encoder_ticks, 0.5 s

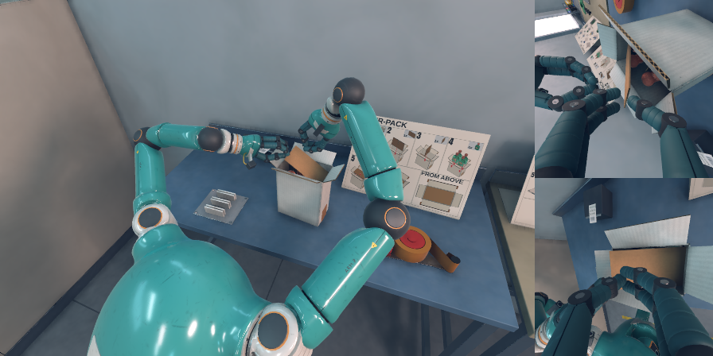R joints 139 46 -50 68 -70 98 -32, 544 18 1152, 9 52 -85, 16 -85 -50, 0, tips 0 -5 144, 12 3 146, -12 4 146. L joints 130 88 -57 135 -105 58 -143, 501 81 1118, 74 -54 -40, -10 50 -86, 9, tips 0 14 146, 12 -12 146, -12 -13 146. Torso joints 323. Base. Camera -61 -374 1624, 56 53 -64, 65 -76 -5
3632,2568,1474,2816,1251,3165,1679,0,0,-5,144,12,3,146,-12,4,146,3532,3054,1403,3581,854,2705,422,9,0,14,146,12,-12,146,-12,-13,146,323,0,0,2048

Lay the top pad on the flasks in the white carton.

3632,2568,1475,2817,1252,3165,1680,0,0,-5,144,12,1,145,-12,4,145,3623,3083,1410,3473,1046,2823,503,10,0,14,146,12,-13,146,-12,-13,146,322,0,0,2048
